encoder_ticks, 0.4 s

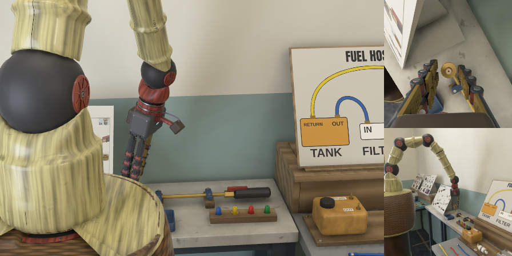R joints 15 26 46 81 33 28 -111, 594 -77 101, 11 24 -97, 92 -40 0, 38. Torso joints 410. Camera -774 -200 748, 93 -1 -36, -2 -100 -1
2219,2343,2572,2971,2427,2369,784,38,410

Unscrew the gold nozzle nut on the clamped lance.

2183,2308,2567,3072,2560,2190,1156,0,410
